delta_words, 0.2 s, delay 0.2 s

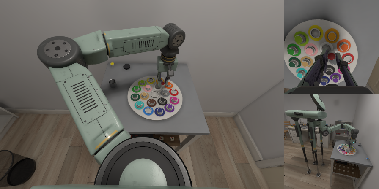R 111 458 430, -1 100 0, 100 1 7, 24. Base. Head 1 53. Camera 1324, 0 80 60, 100 0 0

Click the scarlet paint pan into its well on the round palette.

R right 64 down 4 near 27 tipaway 0 close 24 B500500500 E499500
